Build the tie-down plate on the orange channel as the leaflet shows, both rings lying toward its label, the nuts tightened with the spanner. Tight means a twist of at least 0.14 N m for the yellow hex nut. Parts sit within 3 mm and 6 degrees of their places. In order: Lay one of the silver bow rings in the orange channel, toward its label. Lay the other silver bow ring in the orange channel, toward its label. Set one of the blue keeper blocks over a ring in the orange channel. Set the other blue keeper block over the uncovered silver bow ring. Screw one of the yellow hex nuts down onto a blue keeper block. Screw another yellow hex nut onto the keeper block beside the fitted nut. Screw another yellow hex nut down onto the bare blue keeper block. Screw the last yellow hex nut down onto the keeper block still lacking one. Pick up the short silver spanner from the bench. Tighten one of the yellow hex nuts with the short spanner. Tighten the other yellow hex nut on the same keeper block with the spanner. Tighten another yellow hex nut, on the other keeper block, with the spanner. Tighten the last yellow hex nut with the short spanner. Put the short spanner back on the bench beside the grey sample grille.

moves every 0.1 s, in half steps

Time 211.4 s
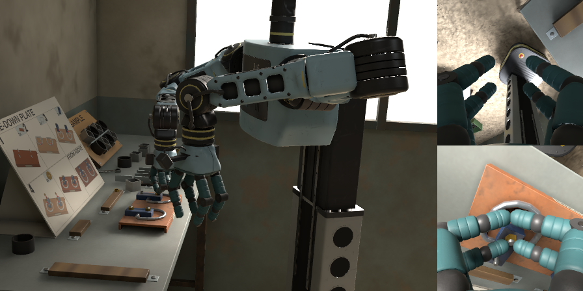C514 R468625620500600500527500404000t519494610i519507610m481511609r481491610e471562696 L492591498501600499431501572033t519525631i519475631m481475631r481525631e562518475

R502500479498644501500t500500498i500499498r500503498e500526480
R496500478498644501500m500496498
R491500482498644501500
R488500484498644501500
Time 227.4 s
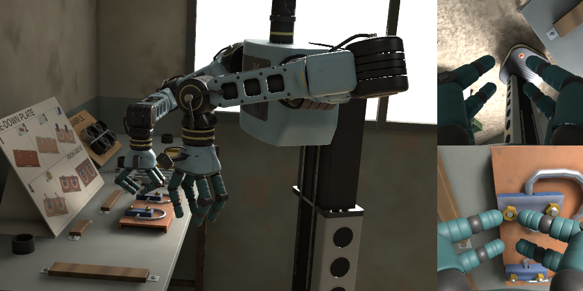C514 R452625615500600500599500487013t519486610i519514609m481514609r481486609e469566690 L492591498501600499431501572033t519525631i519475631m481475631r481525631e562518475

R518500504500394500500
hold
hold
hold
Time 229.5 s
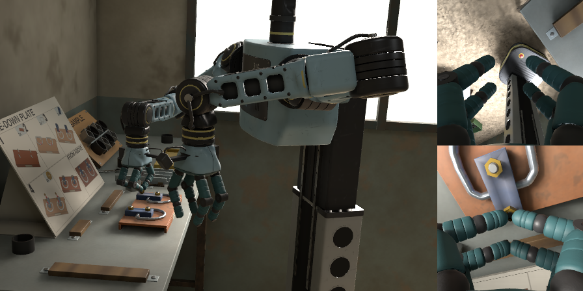C514 R448625622500600500450499413003t519491609i519510609m481506607r481494607e476572694 L492591498501600499431501572033t519525631i519475631m481475631r481525631e562518475

R519500519500654500500
R522500513500654500500
R524500509500656500500
R527502503499656498500
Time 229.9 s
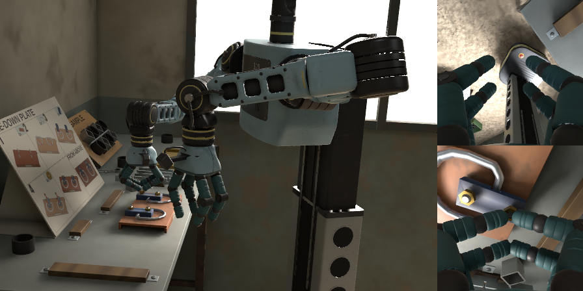C514 R452625624500600500401499484003t519491609i519510609m481506607r481494607e481576695 L492591498501600499431501572033t519525631i519475631m481475631r481525631e562518475

R526502498499656498500
R525502494499656498500
R523500491502648499500e527540475
R517500493502606499500
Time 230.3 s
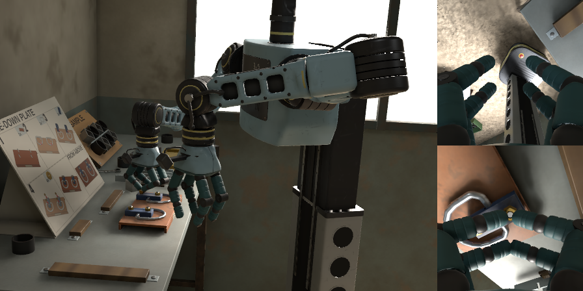C514 R455625623500600499426500567003t519491609i519510609m481506607r481494607e487582693 L492591498501600499431501572033t519525631i519475631m481475631r481525631e562518475

hold
R506500501500520500500
hold
hold
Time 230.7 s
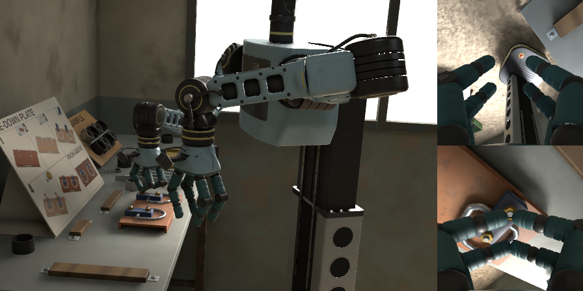C514 R456625622500600500445500583003t519491609i519510609m481506607r481494607e488584691 L492591498501600499431501572033t519525631i519475631m481475631r481525631e562518475

hold
R502500503500490500500t500502499i500496498m500498499r500502499
R500500507500474500500t500501500i500500501m500499500r500499500
R495500511500436500500t500498500i500502500m500502500r500498500
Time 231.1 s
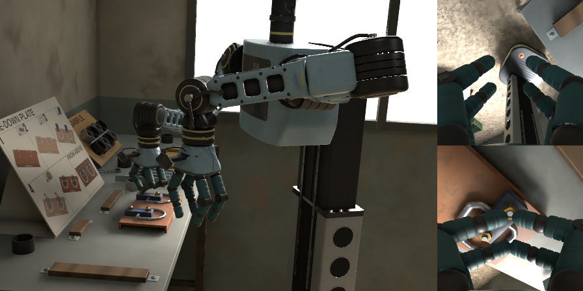C514 R456625623500600500441500581003t519490609i519510610m481506607r481494608e487584691 L492591498501600499431501572033t519525631i519475631m481475631r481525631e562518475

R489500513500398500500t500495500i500505500m500504500r500496500
R484500512500372500500m500505500r500496500
R480500510499362498500m500505500r500495500
R479498505499360498500m500504501
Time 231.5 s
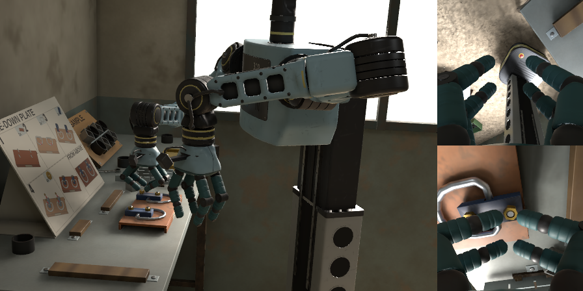C514 R454625624500600500404500529012t519486609i519514610m481511608r481489608e484578694 L492591498501600499431501572033t519525631i519475631m481475631r481525631e562518475

R480498503499360498500m500503501r500497501
R479498498498360501500r500498501
R481498494498358501500
R483500487498358501500m500501501
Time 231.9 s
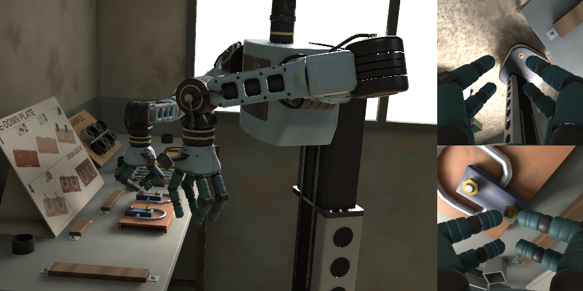C514 R450625624500600500418500442013t519486609i519515610m481514608r481487609e479574695 L492591498501600499431501572033t519525631i519475631m481475631r481525631e562518475

R487500485500358500500
R490500483500358500500
R493498480500358500500
R499498478500358500500
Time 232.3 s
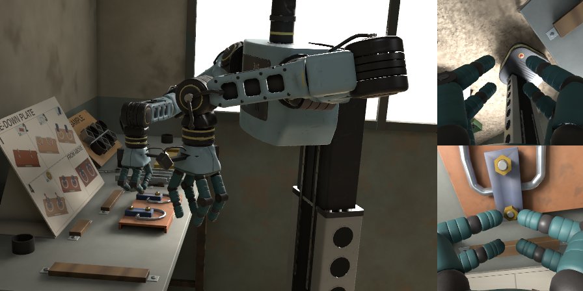C514 R448625621500600500486500401013t519486609i519515610m481514609r481486609e475571693 L492591498501600499431501572033t519525631i519475631m481475631r481525631e562518475

R503498478500360500500
R507498480498360501500
R511498482498358501500
R514498485498358501500
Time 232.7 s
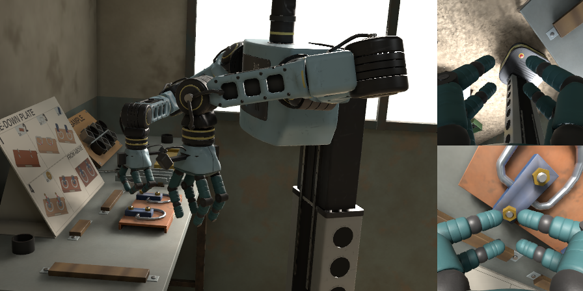C514 R449625617500600500554500416013t519486609i519515610m481514609r481486609e472569691 L492591498501600499431501572033t519525631i519475631m481475631r481525631e562518475

R518500487500358500500
R521500492500358500500
R524500495500358500500
R524500499500358500500
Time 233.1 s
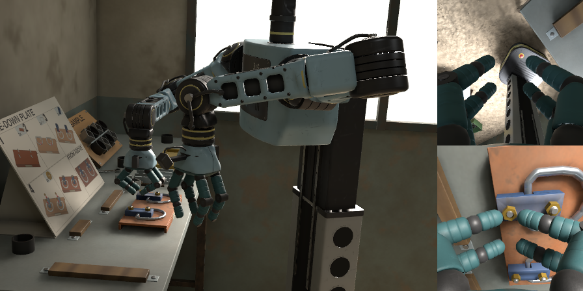C514 R452625615500600500600500493013t519486609i519515610m481514609r481486609e469567690 L492591498501600499431501572033t519525631i519475631m481475631r481525631e562518475

R524500502500366500500
R516500505500404500500
hold
R504500502
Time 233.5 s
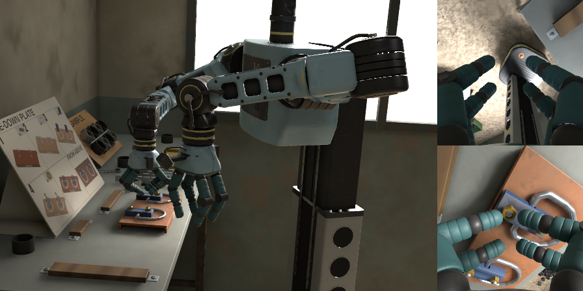C514 R454625616500600500591500542013t519486609i519515610m481514609r481486609e469565691 L492591498501600499431501572033t519525631i519475631m481475631r481525631e562518475

hold
hold
hold
R500498500498510501500t500505500i500494500m500495500r500505501
R497498500498526501500
